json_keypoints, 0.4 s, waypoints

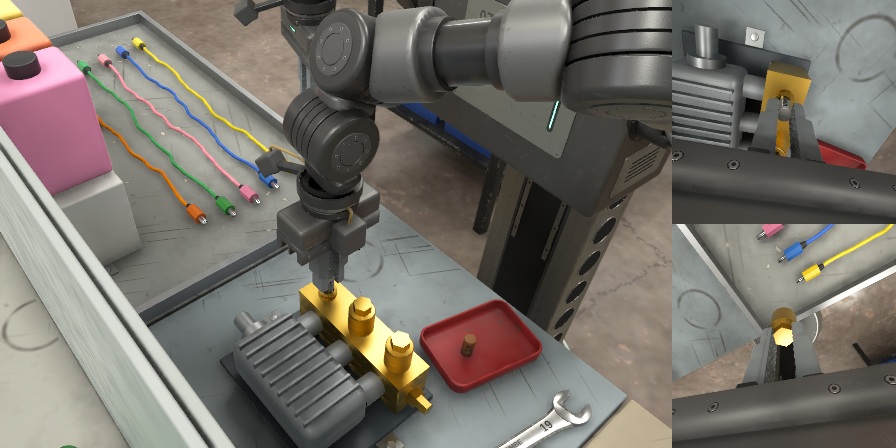R 356 -180 173, 0 0 -100, -23 -97 0, 18. L 500 67 99, 0 0 -100, -100 -6 0, 14. Camera 785 457 650, -43 -58 -69, -81 59 2
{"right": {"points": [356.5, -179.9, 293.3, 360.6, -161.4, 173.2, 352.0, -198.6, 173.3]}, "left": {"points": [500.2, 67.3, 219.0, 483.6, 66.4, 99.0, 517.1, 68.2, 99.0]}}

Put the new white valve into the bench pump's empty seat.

{"right": {"points": [356.9, -179.7, 293.6, 358.9, -170.0, 173.6, 354.4, -189.6, 173.7]}, "left": {"points": [500.5, 68.0, 202.0, 486.5, 67.4, 82.1, 514.1, 69.0, 82.0]}}
